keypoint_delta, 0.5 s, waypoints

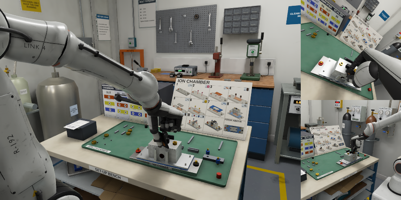R 33 374 745, 3 100 7, 56 -7 82, 1, tips 20 53 176, 23 84 179, 9 65 88, -14 60 79, -31 60 72. Base. Camera 491, -1 27 96, 100 3 0

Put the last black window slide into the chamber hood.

R499487500503500503498501496t500500500i500497499m500500500r500500500l501500500 B500500500
